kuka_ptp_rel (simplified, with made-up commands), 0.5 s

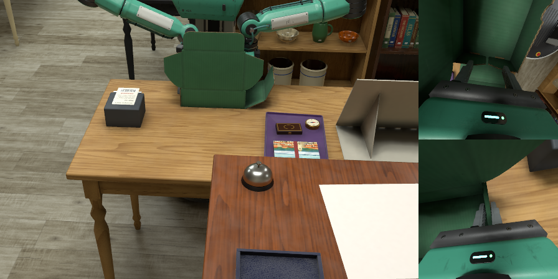R joints 95 17 -117 117 -132 75 -75, 531 -22 39, 54 0 -84, 11 -99 7, 14. L joints 90 50 -100 122 85 -81 -12, 474 203 81, 0 -1 -100, -99 -11 0, 69. Torso joints 570. Base. Camera 2074 330 954, -80 -13 -58, -16 99 0

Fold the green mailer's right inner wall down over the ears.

R: PTP_REL {A1 0.03, A2 -0.81, A3 -0.44, A4 -0.20, A5 -0.59, A6 1.15, A7 0.32}
R: GRIP(10.4)
